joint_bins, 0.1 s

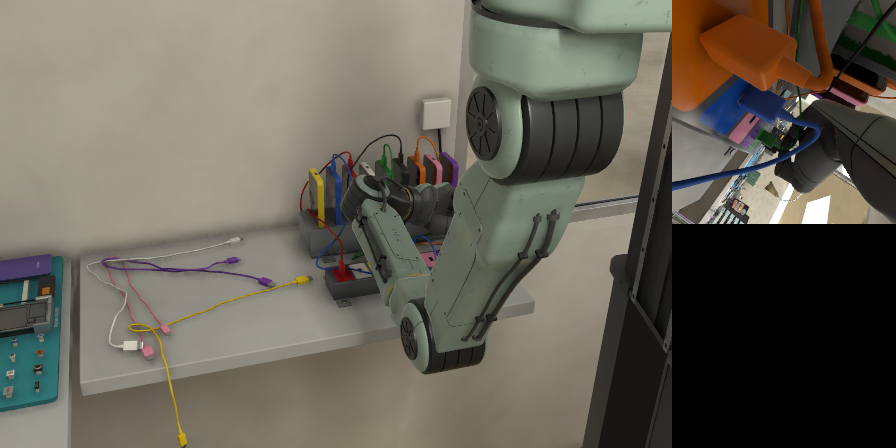R joints 75 21 82 -69 -83 -14, -20 -572 928, -94 21 -27, -17 -97 -17, 0, tips 23 50 130, 26 63 132, 8 54 75, -14 51 67. Torso joints 645. Camera 285 672 1612, -2 -88 -47, -100 2 -1

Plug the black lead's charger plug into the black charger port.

128 128 127 128 128 129 0 128 128 128 128 128 128 128 128 128 128 128 128 128
